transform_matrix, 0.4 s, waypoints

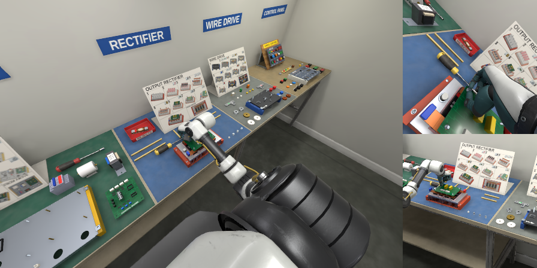R 505 -318 82, 8 2 -100, 97 23 8, 0, tips 17 35 106, 18 57 108, 7 43 70, -10 41 61, -21 40 56. Base. Head -40 48. Camera 51 -56 699, 51 -43 -74, -64 -77 0
matrix: -0.236 0.969 0.077 0.505 0.972 0.235 0.023 -0.318 0.004 0.081 -0.997 0.082; gripper: 0.000; thumb: 0.017 0.035 0.106; index: 0.018 0.057 0.108; middle: 0.007 0.043 0.070; ring: -0.010 0.041 0.061; little: -0.021 0.040 0.056
base: 0.000 0.000 0.000
head: -0.696 0.835

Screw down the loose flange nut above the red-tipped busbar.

matrix: 0.514 0.855 0.069 0.503 0.858 -0.512 -0.045 -0.319 -0.003 0.082 -0.997 0.082; thumb: 0.018 0.038 0.105; index: 0.019 0.053 0.106; little: -0.021 0.040 0.055
base: 0.000 0.000 -0.001
